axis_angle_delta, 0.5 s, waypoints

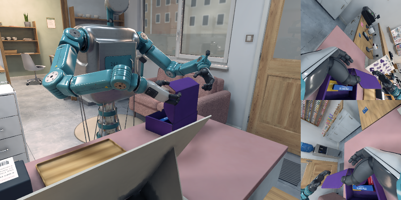R 594 -116 1028, -6 100 -7, 80 1 -60, 52, tips 15 13 124, 21 80 126, 4 81 126. L 590 130 1026, -4 -100 -7, -80 -2 60, 52, tips 15 -13 124, 21 -80 126, 4 -81 126. Base. Camera 1012 -741 1223, -62 72 -31, 76 65 2

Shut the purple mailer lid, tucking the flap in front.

right position: -0.6 4.5 -0.2; rotation: 0.02 -0.99 -0.11 3.4; thumb: 0.0 -0.1 0.0; index: 0.0 0.0 0.0; middle: 0.0 0.0 0.0
left position: -0.5 -4.9 -0.2; rotation: -0.02 -0.97 -0.24 3.1; gripper: 5.2; thumb: 0.0 0.0 0.0; index: 0.0 0.0 0.0; middle: 0.0 0.0 0.0
base: 0.0 0.0 0.0
